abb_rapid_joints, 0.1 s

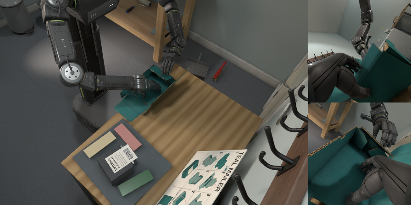R joints 53 32 -82 84 87 -45 -45, 476 -40 835, 0 2 -100, 10 99 2, 73, tips 13 -3 105, 18 83 105, 3 84 106, -10 83 102, -24 83 88. L joints 32 47 -66 87 -16 35 45, 481 88 890, 39 -63 -67, -2 73 -69, 52, tips 12 -8 105, 18 -74 105, 3 -71 105, -11 -71 103, -23 -74 92. Torso joints 799. Base. Camera 928 -659 1868, -31 47 -83, 77 64 7
T_ROB_R: MoveAbsJ [53.4,32.2,-82.0,84.1,86.9,-44.7,-44.7], vmax, fine, tool0;
T_ROB_R: g_MoveTo 73.2;
T_ROB_R: Set_thumb [12.6,-2.5,104.9];
T_ROB_R: Set_index [18.1,83.1,104.9];
T_ROB_R: Set_middle [3.0,83.5,106.0];
T_ROB_R: Set_ring [-10.4,83.5,101.9];
T_ROB_R: Set_little [-23.6,83.4,88.2];
T_ROB_L: MoveAbsJ [32.4,47.4,-66.0,87.1,-15.8,34.6,44.6], vmax, fine, tool0;
T_ROB_L: g_MoveTo 52.1;
T_ROB_L: Set_thumb [12.4,-7.6,104.6];
T_ROB_L: Set_index [17.7,-73.7,104.9];
T_ROB_L: Set_middle [3.4,-70.9,105.3];
T_ROB_L: Set_ring [-10.7,-71.4,102.5];
T_ROB_L: Set_little [-23.0,-73.7,91.8];
Set_torso [798.9];
Set_base [0.0,0.0,0.0];

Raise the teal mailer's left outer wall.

T_ROB_R: MoveAbsJ [55.0,38.4,-82.5,94.6,81.8,-41.8,-31.0], vmax, fine, tool0;
T_ROB_R: g_MoveTo 66.3;
T_ROB_R: Set_thumb [12.6,0.5,104.9];
T_ROB_R: Set_index [18.1,80.1,104.9];
T_ROB_R: Set_middle [4.0,77.5,106.0];
T_ROB_R: Set_ring [-10.4,80.5,101.9];
T_ROB_R: Set_little [-23.1,83.4,88.4];
T_ROB_L: MoveAbsJ [32.2,47.4,-66.0,87.2,-15.8,34.3,44.6], vmax, fine, tool0;
T_ROB_L: g_MoveTo 47.9;
T_ROB_L: Set_thumb [12.4,-7.5,104.6];
T_ROB_L: Set_index [17.7,-65.4,104.9];
T_ROB_L: Set_middle [3.4,-71.1,105.3];
T_ROB_L: Set_ring [-10.7,-71.6,102.6];
T_ROB_L: Set_little [-23.0,-73.6,91.8];
